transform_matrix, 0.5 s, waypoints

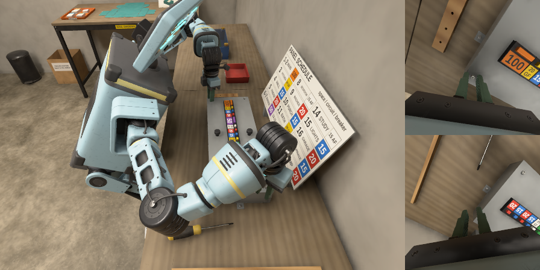R 406 -544 976, 2 0 -100, -57 82 -1, 20. L 397 27 935, -1 1 -100, 10 -99 -1, 18. Base. Camera 160 -884 1565, 15 72 -68, 97 -23 -2
right matrix: -0.825 -0.565 0.015 0.406 -0.565 0.825 0.003 -0.544 -0.014 -0.007 -1.000 0.976; gripper: 0.020
left matrix: 0.995 0.100 -0.012 0.397 0.100 -0.995 0.013 0.027 -0.010 -0.014 -1.000 0.935; gripper: 0.018
base: 0.000 0.000 0.000

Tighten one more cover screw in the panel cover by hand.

right matrix: -0.821 -0.570 0.018 0.407 -0.570 0.822 0.004 -0.544 -0.017 -0.007 -1.000 0.976
left matrix: 0.997 0.072 0.001 0.403 0.072 -0.997 0.019 0.028 0.002 -0.019 -1.000 0.931; gripper: 0.000
